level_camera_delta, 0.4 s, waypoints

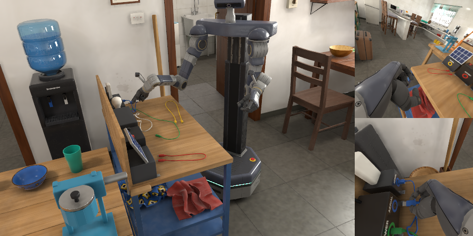R -338 743 1693, -68 70 -22, -6 25 97, 0, tips 11 37 124, 21 59 127, 7 45 63, -10 43 56, -22 42 51. L 296 664 1343, -81 57 -13, -16 0 99, 12, tips 17 -28 107, 18 -67 107, 6 -43 74, -10 -40 66, -22 -40 59. Base. Camera 815, -3 46 89, 100 6 0

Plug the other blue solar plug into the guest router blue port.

R508496504501500500499t509522491i498476489m500500500r500499499l501499500 L500500499500498499501t500500500i500500500m500500500l501500499 B500500500
